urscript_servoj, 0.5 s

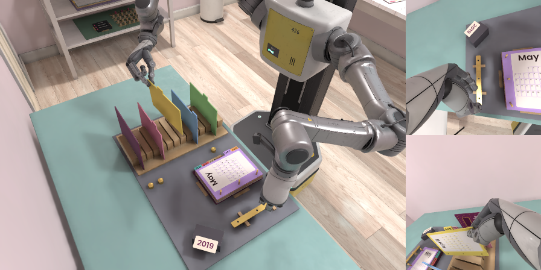R joints 130 58 -134 97 -136 -4 -26, 706 -100 209, 11 81 -57, 99 -13 0, 0, tips 18 45 133, 18 57 135, 7 47 73, -11 44 64. L joints 65 69 -46 92 86 -104 61, 634 401 94, -51 -23 -83, -75 -36 56, 32, tips 15 -27 134, 25 -75 135, 7 -75 135, -11 -44 71. Torso joints 520. Base. Camera 1092 632 853, -43 -51 -75, -77 64 1
servoj([2.2765, 1.0174, -2.3401, 1.6983, -2.3717, -0.0758, -0.4560]) # right
rq_move(255) # right
set_thumb([0.018, 0.045, 0.133]) # right
set_index([0.018, 0.057, 0.135]) # right
set_middle([0.007, 0.047, 0.073]) # right
set_ring([-0.011, 0.044, 0.064]) # right
servoj([1.1375, 1.1990, -0.7944, 1.6097, 1.5034, -1.8069, 1.0613]) # left
rq_move(176) # left
set_thumb([0.015, -0.027, 0.134]) # left
set_index([0.025, -0.075, 0.135]) # left
set_middle([0.007, -0.075, 0.135]) # left
set_ring([-0.011, -0.044, 0.071]) # left
set_torso([0.520])
set_base([0.000, 0.000, 0.0000])

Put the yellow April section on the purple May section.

servoj([2.5611, 0.8644, -2.5487, 1.7151, -2.1905, -0.1141, -0.1392]) # right
set_thumb([0.023, 0.085, 0.108]) # right
set_index([0.028, 0.014, 0.105]) # right
set_middle([0.007, 0.049, 0.068]) # right
set_ring([-0.011, 0.046, 0.060]) # right
servoj([1.1380, 1.1975, -0.7954, 1.6075, 1.5022, -1.8067, 1.0605]) # left
rq_move(175) # left
set_thumb([0.014, -0.026, 0.134]) # left
